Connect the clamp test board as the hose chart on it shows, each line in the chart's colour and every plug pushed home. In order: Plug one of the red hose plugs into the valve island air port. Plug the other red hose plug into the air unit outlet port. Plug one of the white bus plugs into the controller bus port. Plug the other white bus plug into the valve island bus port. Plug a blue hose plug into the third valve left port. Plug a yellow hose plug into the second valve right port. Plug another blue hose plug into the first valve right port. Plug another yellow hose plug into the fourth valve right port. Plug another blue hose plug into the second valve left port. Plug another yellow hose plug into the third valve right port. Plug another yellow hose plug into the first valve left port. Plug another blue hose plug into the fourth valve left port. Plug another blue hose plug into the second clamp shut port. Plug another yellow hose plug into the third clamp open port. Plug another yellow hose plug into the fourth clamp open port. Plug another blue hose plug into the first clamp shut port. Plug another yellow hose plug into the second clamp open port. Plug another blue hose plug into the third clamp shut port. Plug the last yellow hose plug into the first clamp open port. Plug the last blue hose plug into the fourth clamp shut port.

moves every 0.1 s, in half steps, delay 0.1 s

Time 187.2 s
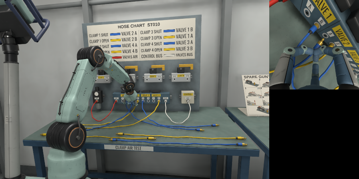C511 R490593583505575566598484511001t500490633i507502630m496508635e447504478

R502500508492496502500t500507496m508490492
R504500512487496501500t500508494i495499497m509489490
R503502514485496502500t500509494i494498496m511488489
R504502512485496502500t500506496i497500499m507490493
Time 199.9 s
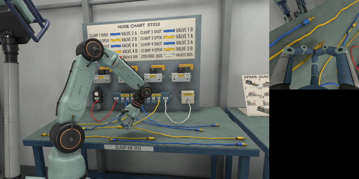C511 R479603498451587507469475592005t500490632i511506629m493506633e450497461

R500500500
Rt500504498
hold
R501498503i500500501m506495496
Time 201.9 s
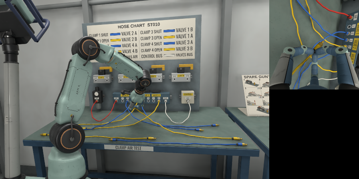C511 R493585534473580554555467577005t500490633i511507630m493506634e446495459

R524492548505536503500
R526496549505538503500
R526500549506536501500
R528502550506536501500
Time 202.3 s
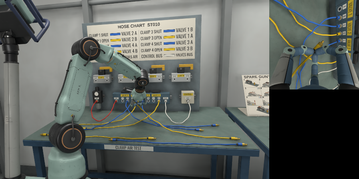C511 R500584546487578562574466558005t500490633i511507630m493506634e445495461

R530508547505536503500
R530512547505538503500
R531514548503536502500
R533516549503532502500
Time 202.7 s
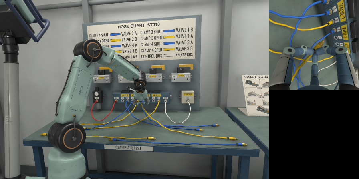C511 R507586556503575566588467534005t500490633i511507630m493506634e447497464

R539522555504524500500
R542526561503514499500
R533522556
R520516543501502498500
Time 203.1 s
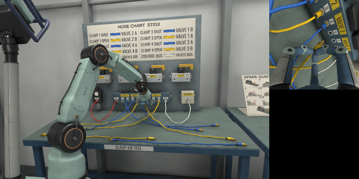C511 R516590568512574566592467520005t500490633i511507630m493506634e452502472

R511510535
R506508532
R503508525
R502506515
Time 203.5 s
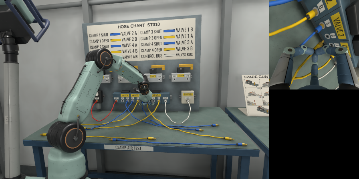C511 R518593576513574566592467519005t500490633i511507630m493506634e456507478

R500502507
R501500503
hold
hold
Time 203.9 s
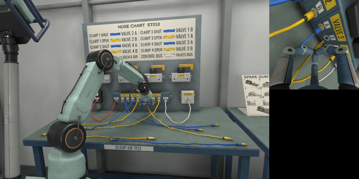C511 R518593577513574566592466519005t500490633i511507630m493506634e457508479

hold
hold
R499500502
R500500507500502500500
R503500511499504502500
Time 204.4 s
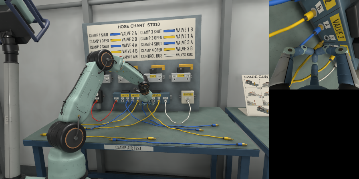C511 R518593578513574566592466519005t500490633i511507630m493506634e457508479

R503500511
R500500512500502500500
R500500512
R503500511500502500500
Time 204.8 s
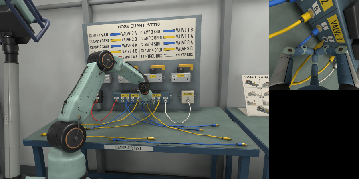C511 R519593580514574565593467517005t500490633i511507630m493506634e458509480

R503500511
R501500510
R501498510
R501496513
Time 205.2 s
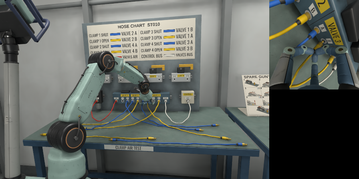C511 R519593582514574565593467517005t500490633i511507630m493506634e458511482

R500496514
R500500514
R502502515
R503500518i499499500m507494495
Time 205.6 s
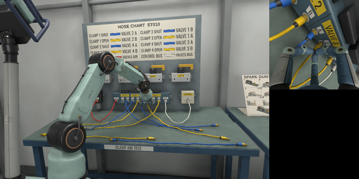C511 R520592584514574565593467517005t500490633i511506630m493506634e459511483

R503504518t500506497m508494495
R504506517t500507496i499499499m509493493
R502504515
R498500518t500508496i498499499m510493493
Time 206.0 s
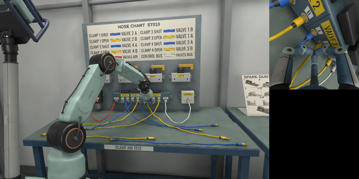C511 R520592584514574565593467517005t500489633i510505629m492506633e459512483

R498498518t500509495i497499499m511492492
R501500517
R502506515i497499499m512491491
R501504517t500509494i497498498m513491490
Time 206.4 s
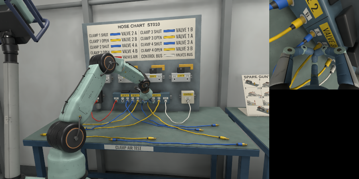C511 R520592585514575565593467517003t500490632i507505628m493506633e459513484

R502504520
R501504524t500510494m514490489
R502504527t500511493i496498497m515490488
R503504533
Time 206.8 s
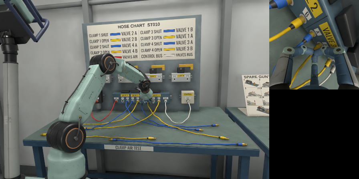C511 R520592586514575565593467517002t500490632i507503627m492506633e460513484

R500504504
hold
hold
hold
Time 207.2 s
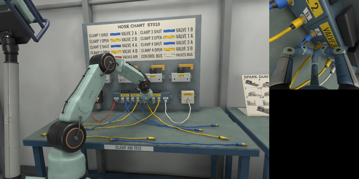C511 R520592585514574565593467517001t500491632i506503627m493507633e459512484

hold
hold
R498502503
R498502496
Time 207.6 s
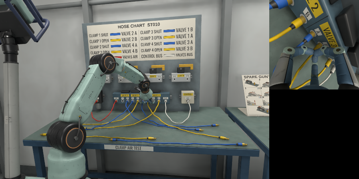C511 R520592585514574565593467517001t500491632i506503627m493507633e459513484

R499500494
R498500492
Rt500510493m515488488
hold
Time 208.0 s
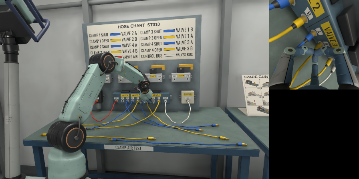C511 R520592585515574565593467517001t500492632i507504628m494507633e459512483

Rt500510492i495497496m515488487
Rt500500499i501500505m500497499
Rt500500499i500500505
hold
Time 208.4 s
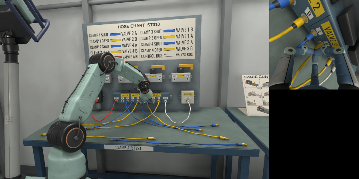C511 R520592584515574565593467517002t500491633i507504630m493507634e459512483

Rt500505497i499500499m506493495
hold
hold
Rt500505497i498499499
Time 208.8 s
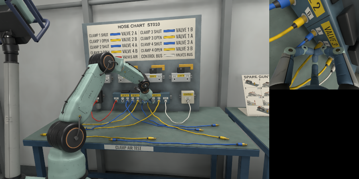C511 R520592584515574565593467517001t500492633i507504630m493507634e459511483

Rt500504497i499499499
R500500500t500499498i502501500m501496496
Rt500493500i506504502m494500498
R499500497t500491500i508505503m491502499
R498500492t500491500i507504502m491502499
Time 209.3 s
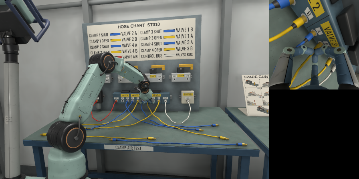C511 R520592584515574565593467517007t500489632i510506631m491507632e459512483

R497500489t500492500m494502500
R497496489t500491500i504502500m496502500
R497490486t500492501
R497480479
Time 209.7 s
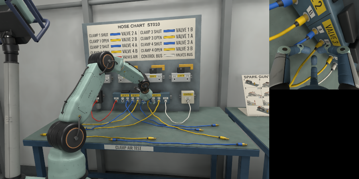C511 R519592582515574565593467516022t500480631i516509632m483510632e458510482

R496464469
R493456462t500499501
R492460460t500503500
R488464455498494499500t500504500
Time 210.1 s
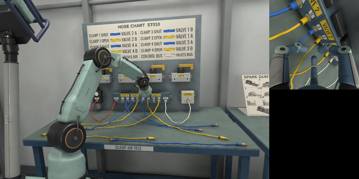C511 R518584575515574566593467516027t500476633i518510632m482510632e455505476

R475460442497486498500
R454462434497480498500
R433478437497474498500
R415494447495468497500
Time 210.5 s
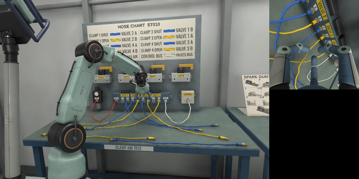C511 R510576563509575566590465527025t500480633i518510632m482510632e448498467

R410506456494468499500
R405510460494468499500
R404512461494466499500
R402512460496466500500
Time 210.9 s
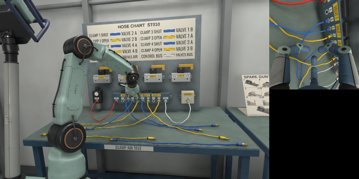C511 R489577553495577564580465549024t500480633i518510632m482510632e438493458

R403512459496466500500
R403512459495466497500
R402512460495466497500
R402512460494468499500
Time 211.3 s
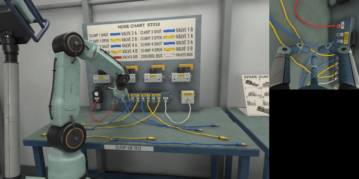C511 R468580544482579559565465568024t500480633i518510632m482510632e430490450

R402512460494468499500
R402512460496466500500
R405510460496466500500
R402510460496466500500
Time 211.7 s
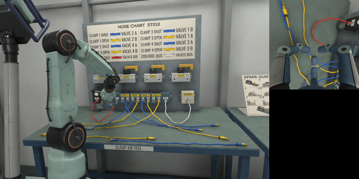C511 R446582536470581550546466582024t500480633i518510632m482510632e425488442

R402512460495466497500
R402512460495466497500
R402510460496466500500
R404510461496468500500
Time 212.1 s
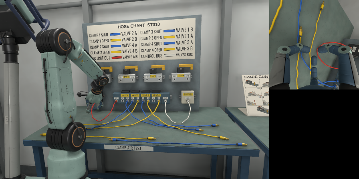C511 R424585527461583539523468592024t500480633i518510632m482510632e423488434

R402512460494468499500
R402510460496466500500
R401510459496466500500
R402510460497468498500
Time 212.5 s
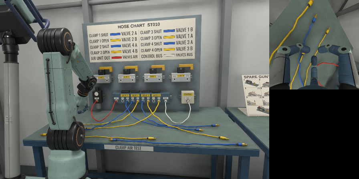C511 R403587518454585526500471596024t500480633i518510632m482510632e426488429

R401512462497468498500
R401514462496470500500
R404518461496474500500
R412530467497480501500
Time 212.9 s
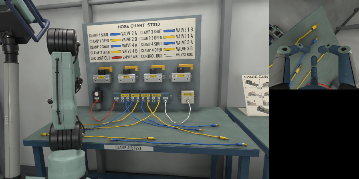C511 R382590510452587513478474594024t500480633i518510632m482510632e432488432

R430552475
R455566486
R474564493
R487552499
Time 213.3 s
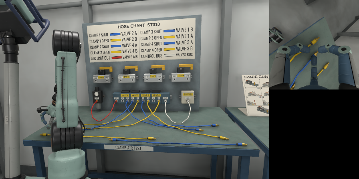C511 R369602505451587509472475593024t500480633i518510632m482510632e431489442

R494532501500500500500
R497518501
hold
R499504502
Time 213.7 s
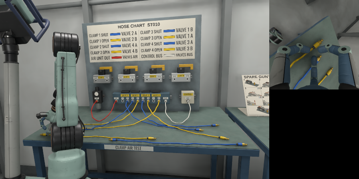C511 R367608506451587509472475593024t500480633i518510632m482510632e428490449

hold
R500500500
hold
hold
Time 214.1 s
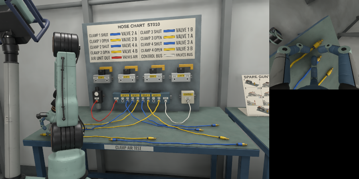C511 R367608506451587509472475593024t500480633i518510632m482510632e428490450

R499502502
R496506502500502500500
R495508504500504500500
R495508504500506500500
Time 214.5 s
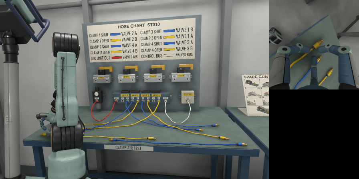C511 R367609506451587510473474593024t500480633i518510632m482510632e427490450

R493508503499506502500
R493510503499504502500
R495510504500504500500
R495508504500506500500
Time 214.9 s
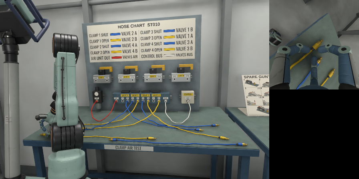C511 R365611507451586511477475594024t500480633i518510632m482510632e426490452

R494508501500506500500
R496510502500504500500
R498510503
R499510502500502500500
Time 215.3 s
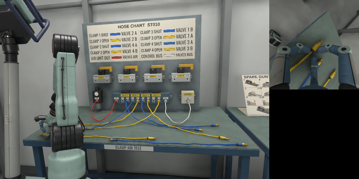C511 R364613508451587513480475595024t500480633i518510632m482510632e425491454

R500508500
R500508500
R500500500
hold
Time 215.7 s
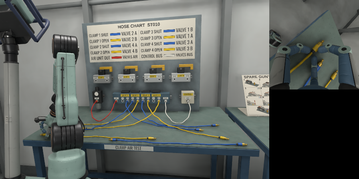C511 R364614508452587513481475595024t500480632i518510632m483511632e424491456

Ri499500500
hold
hold
hold
R500506500t500504500i496498500m504498500
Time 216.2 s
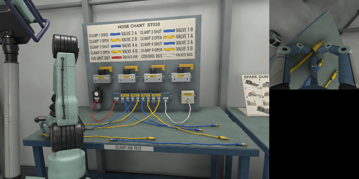C511 R364614508452587513481475595024t500480632i517510632m483510632e424491456

R500510500
R500512500t500504500m504497500
R500514500t500504500i498499500m504497500
R500516500i500500501m504497501
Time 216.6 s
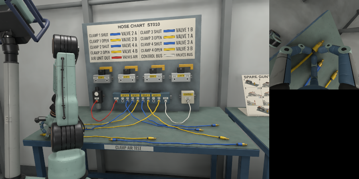C511 R364614508451586513481475595019t500484632i518510632m486508632e424491456

Rt500503501i500500501
Rt500503501i500501501m504497500
R498514503t500498501i500501501m504497500
Ri501501501m504496500
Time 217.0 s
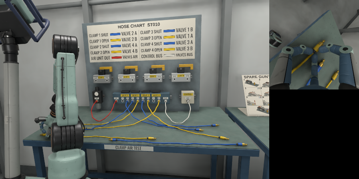C511 R365615507451586512481476595014t500488632i520511631m492506633e424491456

R497512505m504496500
R496502502t500500501i499500500m501498498
R496490502t500503499i496498499m503497496
R499474502i495498498m504497495
